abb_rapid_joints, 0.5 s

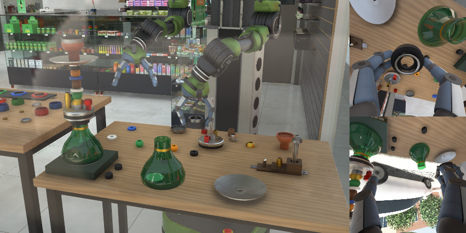R joints -15 -22 113 -32 -44 -87, 464 -123 990, 49 41 -76, -64 76 0, 126, tips 0 -75 146, 12 74 147, -12 74 147. L joints -3 -3 88 35 -63 117, 473 143 891, -1 0 -100, 56 -83 -1, 60, tips 0 39 145, 12 -38 146, -12 -38 146. Torso joints 816. Base. Camera 1451 727 1277, -79 -54 -31, -56 83 0
T_ROB_R: MoveAbsJ [-14.6,-22.3,112.7,-32.0,-44.0,-86.6], vmax, fine, tool0;
T_ROB_R: g_MoveTo 126.1;
T_ROB_R: Set_thumb [0.0,-74.9,145.6];
T_ROB_R: Set_index [11.5,73.7,146.7];
T_ROB_R: Set_middle [-11.5,73.7,146.7];
T_ROB_L: MoveAbsJ [-3.2,-3.3,88.4,34.8,-63.3,117.4], vmax, fine, tool0;
T_ROB_L: g_MoveTo 59.6;
T_ROB_L: Set_thumb [0.0,38.9,145.0];
T_ROB_L: Set_index [11.5,-37.8,146.5];
T_ROB_L: Set_middle [-11.5,-38.0,146.5];
Set_torso [815.8];
Set_base [0.0,0.0,0.0];

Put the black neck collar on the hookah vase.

T_ROB_R: MoveAbsJ [-14.6,-22.4,112.8,-32.0,-44.0,-86.5], vmax, fine, tool0;
T_ROB_R: Set_index [11.5,73.6,146.8];
T_ROB_R: Set_middle [-11.5,73.6,146.8];
T_ROB_L: MoveAbsJ [-11.8,9.2,85.2,14.3,-56.8,157.7], vmax, fine, tool0;
T_ROB_L: g_MoveTo 44.9;
T_ROB_L: Set_thumb [0.0,22.1,142.2];
T_ROB_L: Set_index [11.5,-23.1,144.4];
T_ROB_L: Set_middle [-11.5,-23.3,144.5];
Set_base [0.1,0.1,0.0];
